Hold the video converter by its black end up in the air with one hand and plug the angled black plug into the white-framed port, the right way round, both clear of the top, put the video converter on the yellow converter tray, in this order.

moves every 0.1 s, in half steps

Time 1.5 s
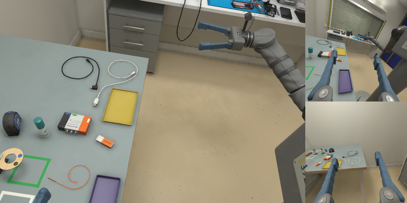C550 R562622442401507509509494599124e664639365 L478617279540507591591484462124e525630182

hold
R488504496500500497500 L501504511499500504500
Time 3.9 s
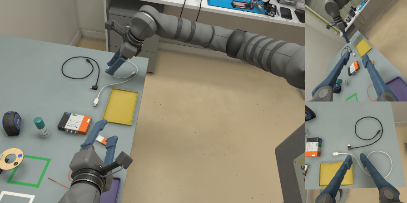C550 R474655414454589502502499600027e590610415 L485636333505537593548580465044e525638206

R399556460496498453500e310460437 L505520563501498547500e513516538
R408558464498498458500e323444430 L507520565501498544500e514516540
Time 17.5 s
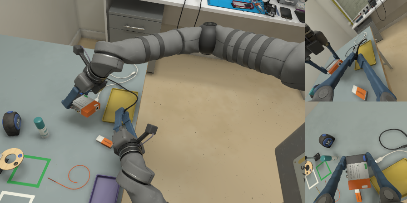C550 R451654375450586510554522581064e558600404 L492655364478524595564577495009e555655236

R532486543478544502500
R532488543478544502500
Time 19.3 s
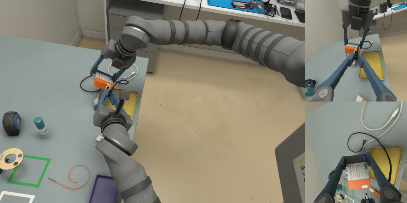C550 R471652402454587514588547503064e581602415 L481642372480534592588547502009e538643245

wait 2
R500500500
L498502506
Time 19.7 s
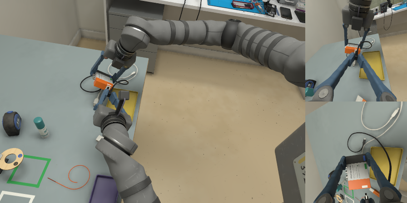C550 R471652402454587514588547503064e581602415 L481642372479534592588547502009e538643245

L495506516500498497500e483486505
L494508523498498496500e475480506
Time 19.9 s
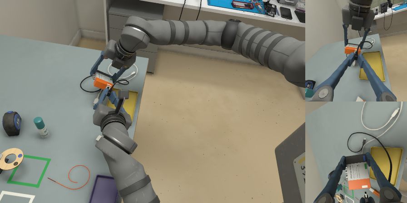C550 R471652402454587514588547503064e581602415 L480643373479534592589546503009e537643245

L494508523e475478506
L495508519e481482505
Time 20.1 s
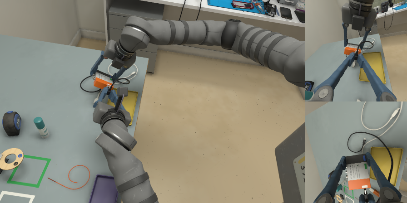C550 R471652402454587514588547503064e581602415 L480643375479535591589546503009e535641246

L496506517e483484505
L496506517e487486507
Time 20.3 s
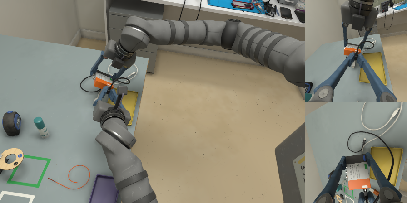C550 R471652402454587514588547503064e581602415 L479644376479535591589546503009e533639246

L495508522
L493510525
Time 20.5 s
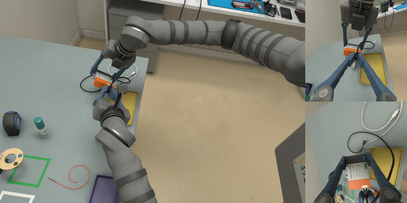C550 R470652403454587515588547503064e581602415 L479644378480535591589545502009e532638247

L493510528e494484521
L493510528e489482520
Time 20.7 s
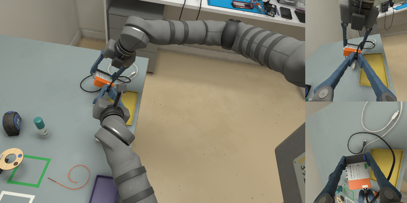C550 R470652404454587516588547502064e581602415 L479645380480535591589545502009e532637248

R503498487497498500500 L493510525e487482516
L495506516e490486510
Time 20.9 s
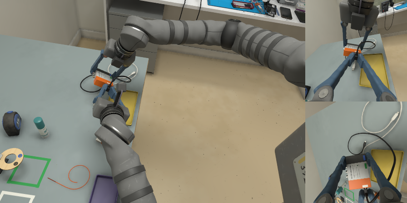C550 R470652405454587516588547502064e581602415 L478645381480535591589546502009e531636248

L499500502
L502496491
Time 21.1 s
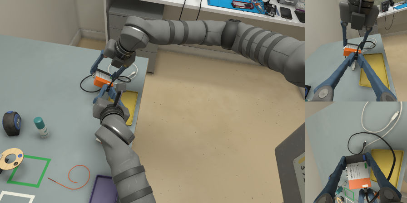C550 R470652404454587516588547502064e581602415 L479645380479535591589546502009e530636248

L504492483
L505492484
